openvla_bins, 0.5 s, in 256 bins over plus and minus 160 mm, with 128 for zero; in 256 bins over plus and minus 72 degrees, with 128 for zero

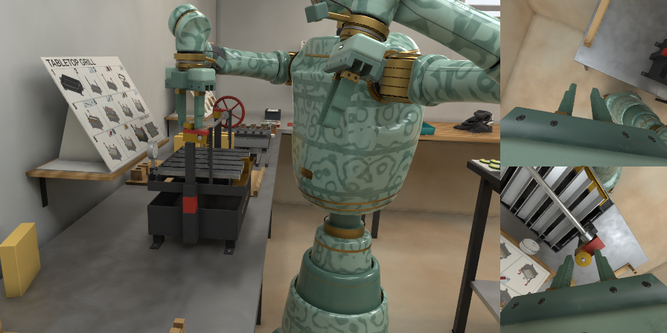R -138 -104 940, -3 96 27, 84 17 -52, 39. L 120 -72 623, -36 93 10, -10 -14 99, 28. Base. Camera 484, 3 -96 -27

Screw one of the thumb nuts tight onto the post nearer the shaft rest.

128 128 128 129 102 121 88 128 128 128 128 128 128 64 128 128 128
